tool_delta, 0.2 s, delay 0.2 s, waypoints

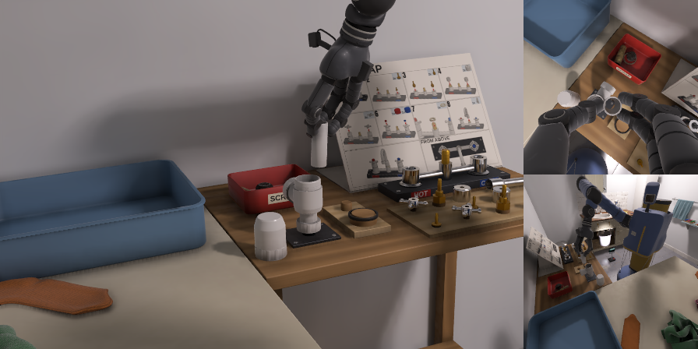R 97 297 1213, -33 91 26, 62 0 78, 20, tips 0 -22 176, 15 21 178, -15 21 178. Base. Camera 513, -1 31 95, 100 5 0

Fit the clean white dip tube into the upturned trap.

R501459502502500496485t500508497i500493498m500493498 B500500500
